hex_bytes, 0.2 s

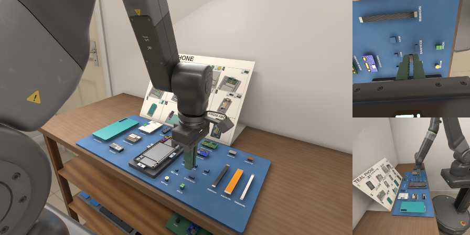R 41 340 432, 0 100 0, -56 0 -83, 7. Camera 384, 0 43 90, 100 -1 0

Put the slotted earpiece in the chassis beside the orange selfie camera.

6A56B67B5800800800F1F
